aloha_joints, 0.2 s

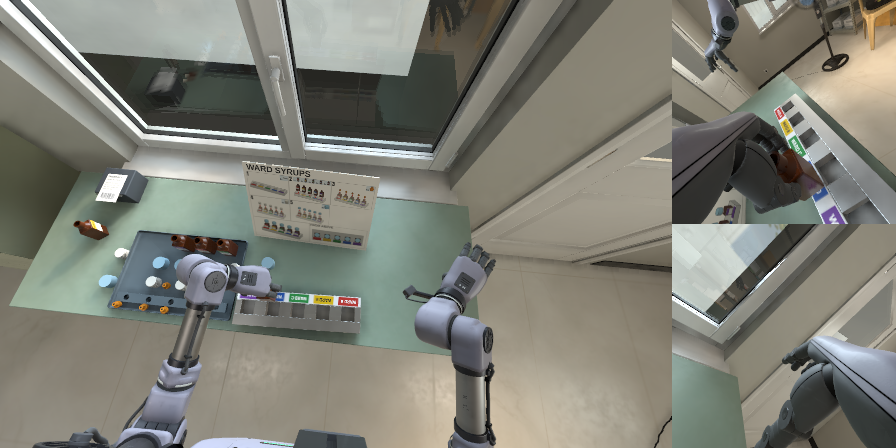R joints -26 7 135 139 58 -140, 391 -304 245, 37 -38 -85, 75 -42 52, 96, tips 15 -12 123, 26 105 124, 5 106 125, -16 106 122, -40 102 103. L joints -17 17 121 53 -94 -74, 282 227 137, 0 0 -100, -3 100 0, 36, tips 16 -21 124, 23 -73 125, 5 -72 125, -12 -43 56, -28 -40 51. Torso joints 609. Base. Camera 216 6 916, 36 4 -93, 10 -99 0
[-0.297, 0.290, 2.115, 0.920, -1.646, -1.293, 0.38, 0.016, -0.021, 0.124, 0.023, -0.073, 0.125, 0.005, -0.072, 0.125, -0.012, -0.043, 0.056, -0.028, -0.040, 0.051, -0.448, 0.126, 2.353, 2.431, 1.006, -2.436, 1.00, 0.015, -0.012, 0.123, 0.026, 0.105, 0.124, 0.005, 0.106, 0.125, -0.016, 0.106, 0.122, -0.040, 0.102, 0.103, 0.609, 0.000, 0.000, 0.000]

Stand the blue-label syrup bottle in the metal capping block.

[-0.367, 0.251, 2.152, 0.869, -1.643, -1.336, 0.22, 0.018, -0.049, 0.116, 0.022, -0.058, 0.121, 0.005, -0.058, 0.120, -0.012, -0.043, 0.056, -0.028, -0.041, 0.051, -0.447, 0.124, 2.352, 2.430, 1.005, -2.437, 1.00, 0.015, -0.012, 0.123, 0.026, 0.105, 0.124, 0.005, 0.106, 0.125, -0.016, 0.106, 0.122, -0.040, 0.102, 0.103, 0.609, 0.000, 0.000, 0.000]
